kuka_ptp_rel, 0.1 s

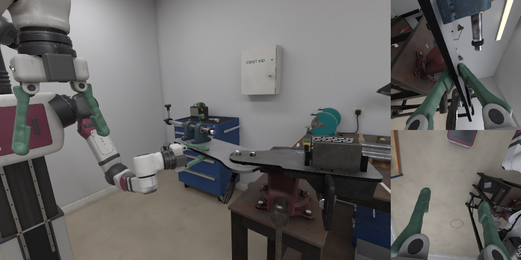R joints 110 4 12 -156 115 -156, 527 24 1306, 0 0 -100, 0 100 0, 100. L joints 14 11 93 -73 -71 -17, 474 441 1145, 42 91 0, 0 0 100, 9. Torso joints 882. Camera 887 -68 1374, -65 73 -22, 76 65 -6

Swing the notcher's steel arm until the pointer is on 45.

R: PTP_REL {A1 0.22, A2 -0.01, A3 -0.46, A4 0.03, A5 -0.23, A6 -0.10}
L: PTP_REL {A1 -1.38, A2 1.80, A3 1.10, A4 2.21, A5 2.23, A6 0.02}
L: GRIP(0.5)
